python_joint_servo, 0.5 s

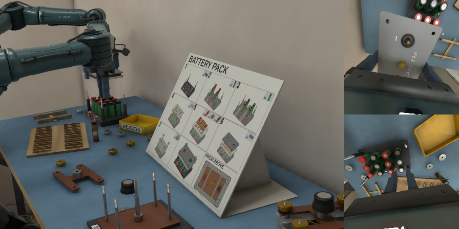R joints 92 1 -88 72 -89 93 70, 471 67 105, -1 0 -100, 3 -100 0, 24. L joints 107 42 -109 79 -76 86 -57, 542 272 129, 0 0 -100, -100 2 0, 106. Torso joints 293. Base. Camera -33 -1374 485, 44 85 -29, 88 -48 -5
right.servo_j([1.602, 0.009, -1.532, 1.262, -1.546, 1.619, 1.224])
right.gripper.move(0.024)
left.servo_j([1.874, 0.741, -1.899, 1.381, -1.329, 1.496, -0.991])
left.gripper.move(0.106)
torso.move(0.293)
base.move(0.000, 0.000, 0.000)

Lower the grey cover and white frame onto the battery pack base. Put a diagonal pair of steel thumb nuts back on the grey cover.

right.servo_j([1.620, 0.152, -1.496, 1.411, -1.529, 1.656, 0.275])
right.gripper.move(0.034)
left.servo_j([1.904, 0.720, -1.879, 1.406, -1.312, 1.529, -0.944])
left.gripper.move(0.096)
